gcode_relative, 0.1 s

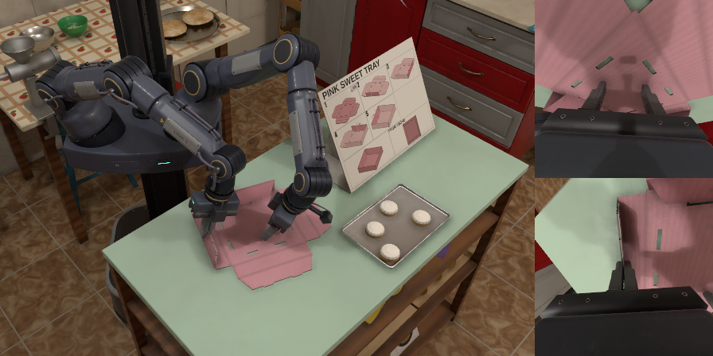R 478 185 35, 9 -29 -95, -29 91 -30, 2. L 457 350 18, -21 -41 -89, 89 -46 0, 60. Base. Camera 1361 259 1064, -72 7 -69, 8 100 1

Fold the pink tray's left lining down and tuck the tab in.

T1 G91 G1 X0.0 Y0.0 Z0.0 A0.0 B0.0 C0.0 S33.9
T2 G91 G1 X0.0 Y0.0 Z0.0 A0.0 B0.0 C0.0 S60.1
